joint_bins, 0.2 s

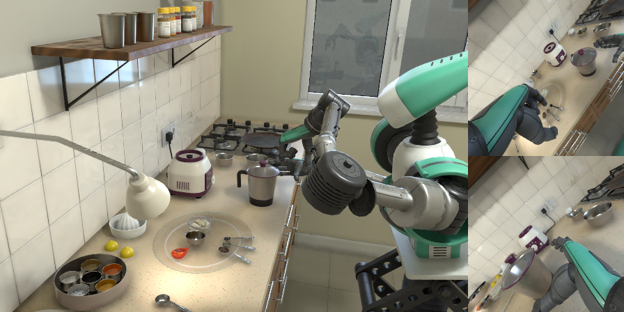R joints -27 24 39 123 93 -35 28, 432 -379 932, 62 75 -21, 77 -64 0, 96, tips 15 -32 111, 21 124 112, 4 124 113, -13 125 110, -28 117 93. L joints 116 32 -75 123 82 -88 68, 379 -29 1111, 0 0 -100, -90 43 0, 32, tips 15 -15 125, 15 -79 126, 6 -43 74, -10 -40 66, -21 -39 60. Torso joints 227. Camera 371 1099 1558, 15 -92 -36, -99 -17 2

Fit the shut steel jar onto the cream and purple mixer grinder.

136 131 108 126 109 141 138 255 128 130 129 129 130 127 128 129 128 128 127 128 128 128 128 128 128 128 128 128 128 128 84 128 128 128 128 128 128 128 128 128 128 128 128 128 128 128 128
